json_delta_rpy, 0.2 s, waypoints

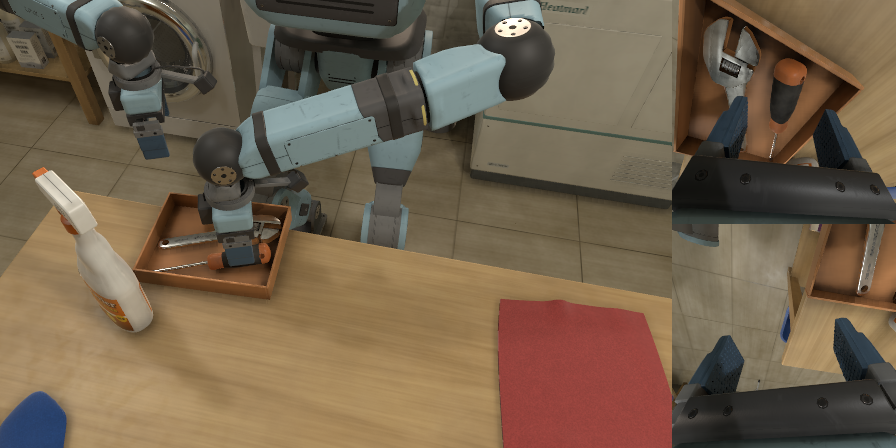R 509 -196 146, 0 0 -100, 91 41 0, 94. L 639 -16 70, 0 0 -100, 93 38 0, 69. Camera 1123 249 748, -62 -14 -77, -22 97 0

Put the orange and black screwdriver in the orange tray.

{"right": {"position": {"x": -0.2, "y": -0.1, "z": 0.1}}, "left": {"position": {"x": -13.9, "y": 7.1, "z": 45.0}, "rotation": {"roll": 0.0, "pitch": 0.1, "yaw": 0.0}, "grip": 0.94}}
